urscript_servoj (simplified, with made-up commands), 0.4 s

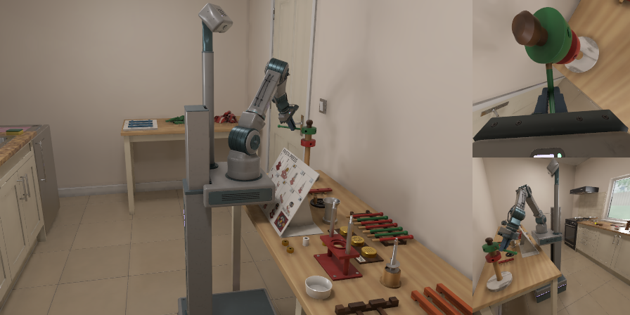R joints -40 38 27 90 -58 43 -33, 463 516 291, 50 19 -85, -62 -60 -50, 11. Torso joints 608. Base. Camera -287 -1566 760, 19 94 -29, 98 -19 1
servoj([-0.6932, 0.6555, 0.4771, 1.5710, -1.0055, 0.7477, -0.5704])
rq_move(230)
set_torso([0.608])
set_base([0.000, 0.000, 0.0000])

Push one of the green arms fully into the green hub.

servoj([-0.6607, 0.7998, 0.5860, 1.2724, -0.7711, 1.1237, -0.9196])
rq_move(255)
set_base([0.000, 0.000, 0.0002])
